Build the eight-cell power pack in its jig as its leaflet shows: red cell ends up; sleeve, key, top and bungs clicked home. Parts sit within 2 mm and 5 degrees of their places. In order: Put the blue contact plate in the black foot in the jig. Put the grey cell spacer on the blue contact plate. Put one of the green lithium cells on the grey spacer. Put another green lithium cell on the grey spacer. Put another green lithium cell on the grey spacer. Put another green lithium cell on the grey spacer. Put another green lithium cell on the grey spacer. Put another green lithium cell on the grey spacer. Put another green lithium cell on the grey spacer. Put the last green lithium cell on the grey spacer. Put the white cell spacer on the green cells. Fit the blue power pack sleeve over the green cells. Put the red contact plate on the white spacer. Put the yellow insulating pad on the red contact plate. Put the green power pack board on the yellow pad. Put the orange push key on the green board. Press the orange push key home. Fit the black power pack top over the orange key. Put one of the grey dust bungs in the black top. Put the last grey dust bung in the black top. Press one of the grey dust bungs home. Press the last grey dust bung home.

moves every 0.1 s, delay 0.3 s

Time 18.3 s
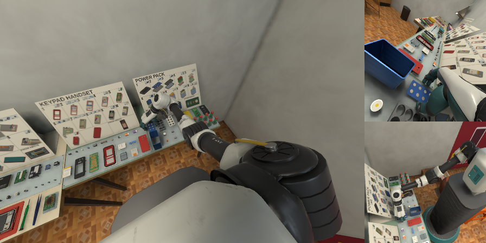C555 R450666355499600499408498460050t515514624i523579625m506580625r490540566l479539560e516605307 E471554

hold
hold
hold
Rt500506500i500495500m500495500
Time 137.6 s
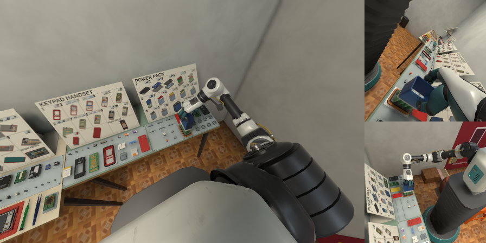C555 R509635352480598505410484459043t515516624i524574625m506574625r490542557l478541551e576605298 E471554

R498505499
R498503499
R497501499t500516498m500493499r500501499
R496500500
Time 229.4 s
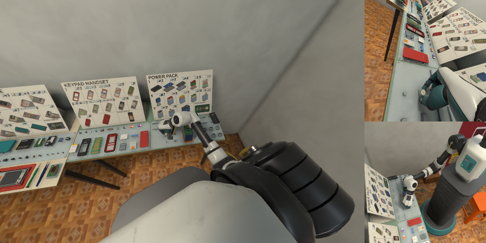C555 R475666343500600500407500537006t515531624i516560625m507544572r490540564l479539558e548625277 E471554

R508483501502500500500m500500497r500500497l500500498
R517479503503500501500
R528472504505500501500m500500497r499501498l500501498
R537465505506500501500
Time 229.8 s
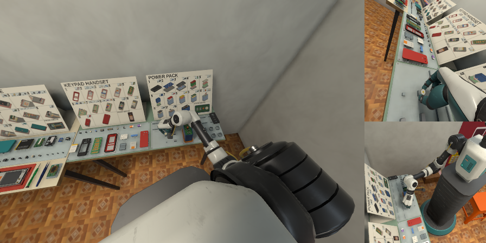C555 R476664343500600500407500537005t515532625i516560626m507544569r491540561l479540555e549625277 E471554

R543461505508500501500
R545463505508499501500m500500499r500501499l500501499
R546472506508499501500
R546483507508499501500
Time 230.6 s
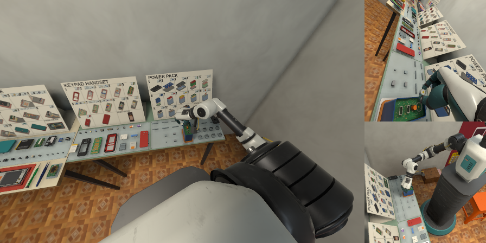C555 R503643348497598517407491535005t515532625i515560626m507544565r490542558l478541552e586607284 E471554

hold
hold
hold
R499502500
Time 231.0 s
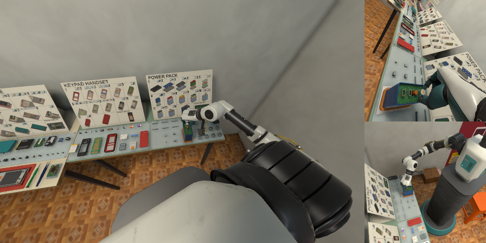C555 R509645349496598521407489534005t515532625i515560626m507544565r490542558l478541552e593601282 E471554

R498504500500501500500
R498504500
R498502499
R499501498
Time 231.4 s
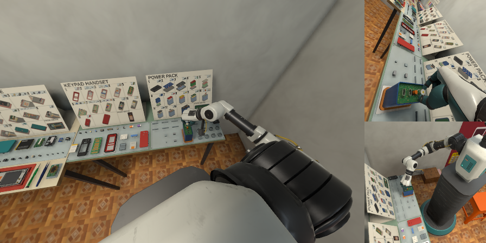C555 R509646349497598521407489535005t515532625i515560626m507544565r490542558l478541552e593602282 E471554

R499500498499500500500
R499500500493500498500
R499500503486500497500
R498500504484500497500
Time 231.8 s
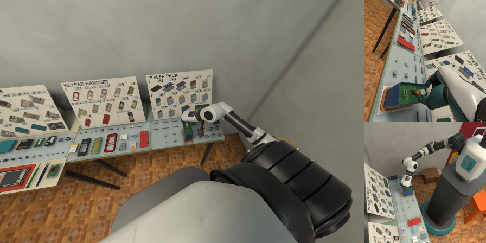C555 R509647349497598521407489535005t515532625i515560626m507544565r490542558l478541552e592603281 E471554

R498500504487500498500
R499500502493500499500
hold
hold
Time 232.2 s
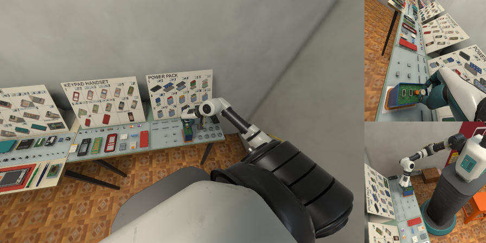C555 R509648349500600505407498536005t515532625i515560626m507544565r490542558l478541552e587605285 E471554

hold
hold
Rt500505499i501494499
Rt500501500i500501500
Rt500498500i500502500
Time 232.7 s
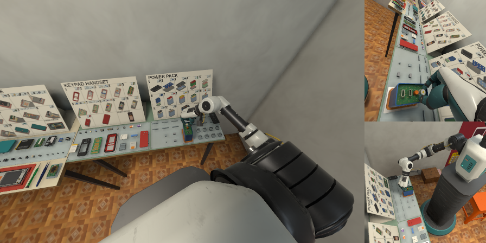C555 R509648350500600500407500536005t515532625i515560626m507544565r490542558l478541552e585606287 E471554

Rt500496500i499504500
Rt500494499i499506499m500500502r500500502l500500502
Rm500501504r500498503l500500503
Rt500493500m499500504r500499506l500500503
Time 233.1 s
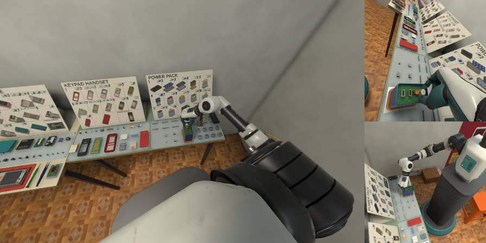C555 R509648350500600500407500536006t515531625i515562626m507544565r490542558l478541552e585606287 E471554

Rl501498505
Ri499505500m499500502r500500504l501498503
R499498499t499492501m500500502l501499503
R499496499t500494501m500499505r500500502l500500502
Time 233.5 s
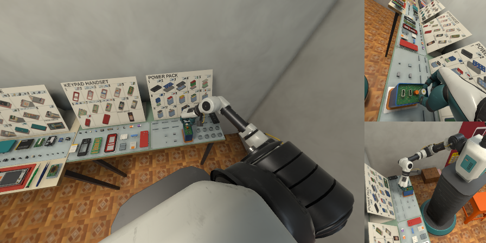C555 R509648349500600501407500536008t515531623i515563625m506544569r490540562l478541555e585606287 E471554

R499492499t500501500i500498500m500499503r500500501l500500501
R499488499t500504500i501496500m500500499r500500497l500500498
R499486499m500500497r500500497
R499487500t500504499m500500497r500500497
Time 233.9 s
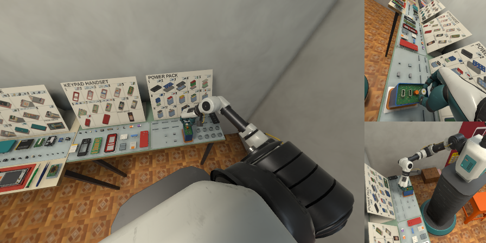C555 R509648349500600500407500536007t516531623i515563624m506543572r490540565l479539559e585606286 E471554

R499490500t499495501i499504501m500500502r500500502l500500502
Rm500500502r500500502l500500502
Ri499505501
Rm500500502r500500502l500500501
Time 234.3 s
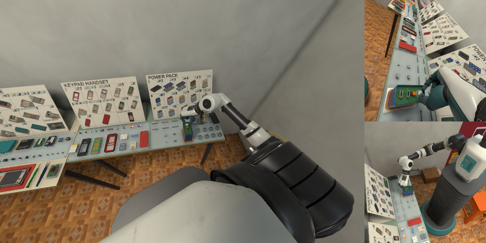C555 R509643350500600501407500536002t516535623i516559624m506543570r490540562l479540557e586604288 E471554

Rm500500502
hold
Rt500496501i499506501
Rt501486502i499519502
Rt500472502i499524502
Rt500468499i499532498
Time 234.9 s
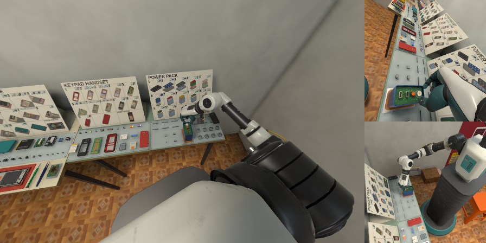C555 R509643349500600501407500536010t515529624i515565625m506543574r490540566l478539559e586604289 E471554

Rt501475498i501520498
Rt500484496i501515496
hold
hold
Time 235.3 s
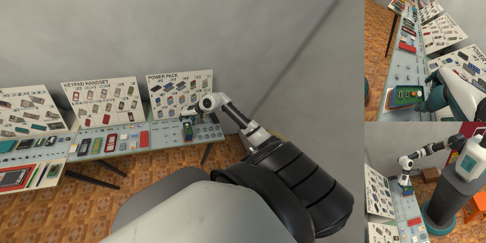C555 R509643349500600501407500536048t515504627i514590627m506543574r490540566l478539559e586604288 E471554

Ri500502500
Ri500499501
Ri500499501
Ri501500500
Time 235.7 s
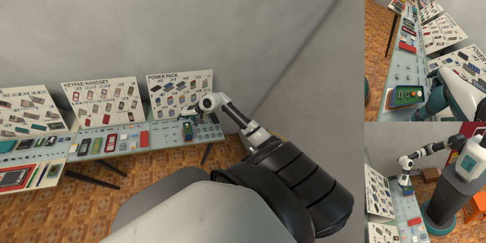C555 R509643349500600501407500536070t515489623i515605624m506543574r490540566l478539559e586604288 E471554

Ri500501500
hold
B498495502
B494487505
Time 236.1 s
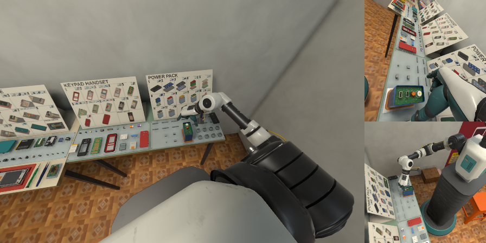C555 R509643349500600501407500536071t515488623i515604624m506543574r490540566l478539559e586604288 E471554

B490478508
B488473510
B488473510
B490477508
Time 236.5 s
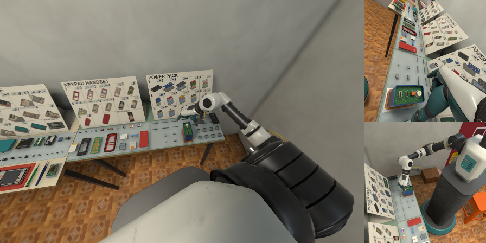C555 R510643350501600501407500536071t515488623i515606624m506543574r490540566l478539559e588604289 E471554

B494486505
hold
hold
hold
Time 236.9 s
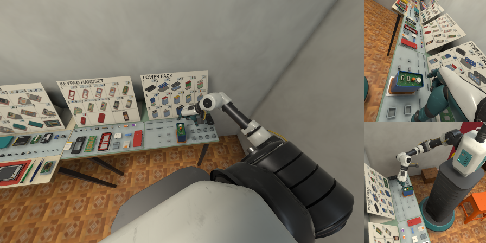C555 R508643349500600501407500536071t515488623i515606624m506543574r490540566l478539559e585604288 E471554

hold
hold
hold
hold
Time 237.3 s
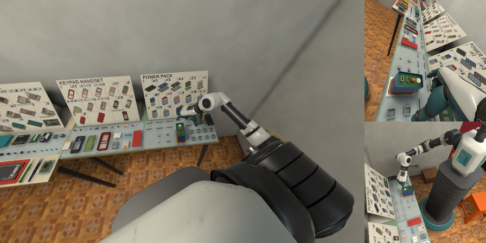C555 R509643349500600501407500536071t515488623i515606624m506543574r490540566l478539559e587604288 E471554

hold
hold
hold
hold
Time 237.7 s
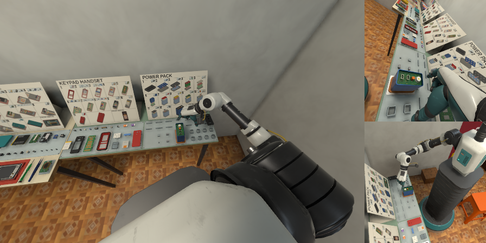C555 R509643349500600500407500536071t515488623i515606624m506543574r490540566l478539559e586604288 E471554

hold
hold
hold
hold
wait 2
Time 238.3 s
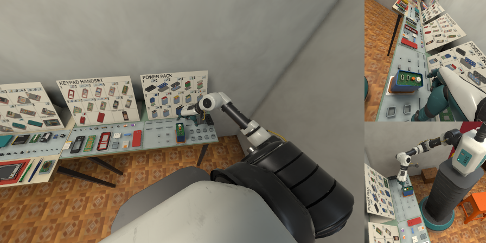C555 R509643349500600501407500536071t515488623i515606624m506543574r490540566l478539559e587604288 E471554

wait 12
R510503504502495501500t500513502i500488502
R521508511504490502500t501517500i500483500
R533513517505485503500t500516497i500484497
R539516521506482504500t500512491i500488489
R543518523507481504500i500495492
R542518524508481504500i500497492
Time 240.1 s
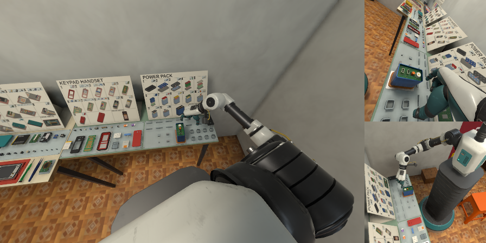C555 R514645352498600503404497528051t515501624i515591625m506543574r490540566l478539559e589602288 E471554

R542518523508480504500t500503496i500500499
R542518523508480504500t500507498i500494499m500500499r500500499l501500499
R542519523508480503500t500502496i500498498m500500501r500501500l501500500
R539519521507482503500t500504500i500495499m500500499r500500499
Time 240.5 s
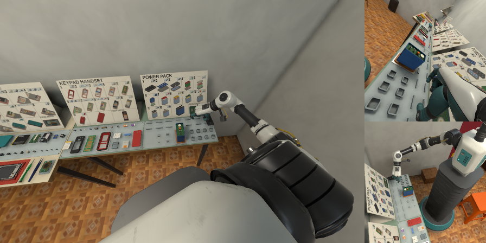C555 R530652362491599511401490503038t515510616i515583615m506543574r490540566l478539559e591599289 E471554

R528519515505486502500t501508499i501491498m500500497r500500497l500500498
R518518509504491501500t500498499i500502499m500500501r500500501l500500501
R507512503m500500502r500500501
R502505499
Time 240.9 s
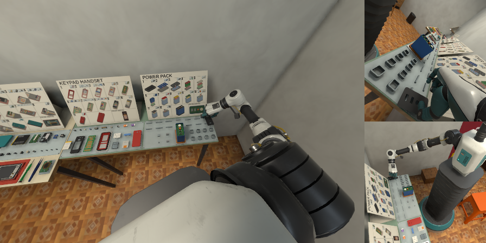C555 R545660371482597516404486477031t515515613i515579613m506543573r490540566l479539559e585600296 E471554

hold
hold
R500498499500500500500
hold
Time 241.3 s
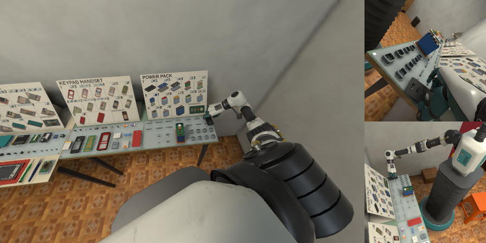C555 R548665373480596518405486472035t515513611i515581612m506543575r490540566l479539560e580600301 E471554

hold
hold
hold
hold
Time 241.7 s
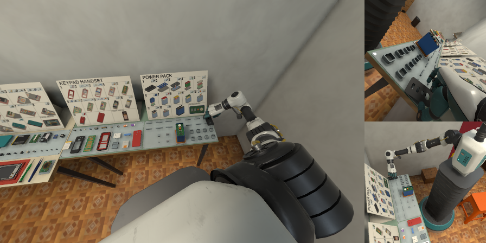C555 R548665373480596518405486472035t515512611i515581612m506543575r490540566l479539560e580600301 E471554

R500497497
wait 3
R499503499500499500500
R499507498
R498509498
R498507499
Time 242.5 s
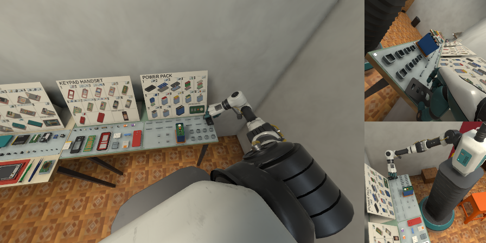C555 R548665372480596518405486472035t515512611i515581612m506543575r490540566l479539560e580600300 E471554

R498504499
hold
hold
hold
